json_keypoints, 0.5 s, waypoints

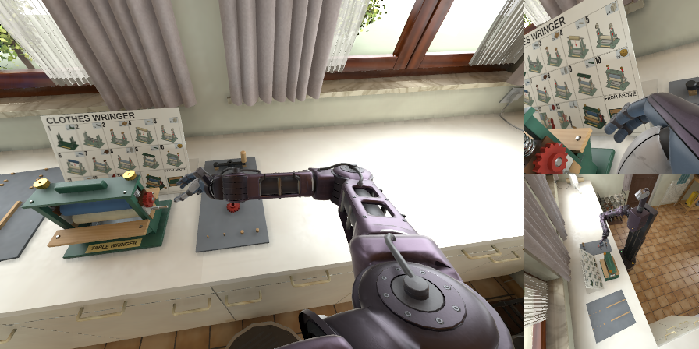R 532 8 143, 21 87 -44, 94 -30 -17, 50, tips 13 8 104, 20 71 105, 5 71 105, -8 34 55, -18 32 50. Base. Head -28 46. Camera 122 -40 564, 61 -32 -72, -47 -88 0
{"arm": {"points": [507.0, -97.1, 195.9, 498.7, 18.6, 149.2, 564.6, -2.8, 137.4], "thumb": [12.6, 7.8, 104.4], "index": [19.8, 70.7, 105.5], "middle": [4.9, 70.7, 105.4], "ring": [-8.4, 33.8, 55.3], "little": [-17.6, 32.4, 49.8]}, "base": [0.0, 0.0, 0.000], "head": [-0.487, 0.803]}

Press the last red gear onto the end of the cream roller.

{"arm": {"points": [507.8, -123.8, 211.2, 479.4, -61.2, 106.8, 548.7, -72.6, 104.7], "thumb": [12.6, 7.0, 104.4], "index": [19.8, 70.6, 105.5], "middle": [4.8, 71.4, 105.5], "little": [-17.3, 32.4, 49.9]}, "base": [-0.1, 0.0, 0.000]}
